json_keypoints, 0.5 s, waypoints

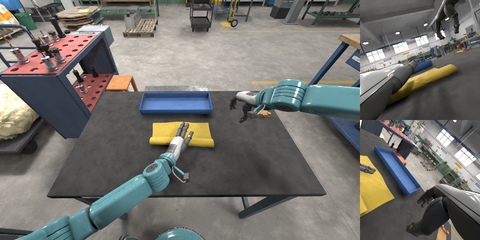R 560 -230 933, 10 2 -99, 95 29 10, 56, tips 15 11 125, 21 82 126, 4 82 125. L 478 -26 797, 40 -45 -80, -89 3 -46, 29, tips 55 -104 74, 27 -143 97, 4 -153 103. Base. Head 1 49. Camera 148 1 1357, 66 1 -75, 1 -100 0
{"right": {"points": [548.2, -232.9, 1051.9, 524.1, -241.3, 928.7, 596.0, -219.1, 936.3], "thumb": [15.4, 11.3, 124.8], "index": [21.0, 82.1, 125.5], "middle": [3.7, 81.8, 125.4]}, "left": {"points": [430.2, 27.9, 892.2, 456.2, -25.7, 785.2, 500.0, -27.1, 807.9], "thumb": [55.1, -103.9, 73.9], "index": [26.7, -143.5, 96.6], "middle": [3.9, -152.9, 102.6]}, "base": [0.0, 0.0, 0.000], "head": [0.012, 0.850]}

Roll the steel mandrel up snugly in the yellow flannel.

{"right": {"points": [547.9, -233.0, 1052.0, 523.8, -241.4, 928.8, 595.7, -219.3, 936.4], "thumb": [15.4, 12.1, 124.6], "index": [21.0, 82.0, 125.7], "middle": [3.7, 81.9, 125.4]}, "left": {"points": [379.7, 28.5, 896.5, 405.8, -25.1, 789.5, 449.6, -26.5, 812.2], "thumb": [55.2, -103.8, 73.9], "index": [27.1, -142.7, 97.3], "middle": [4.3, -153.2, 102.2]}, "base": [0.0, 0.1, 0.000], "head": [0.014, 0.849]}
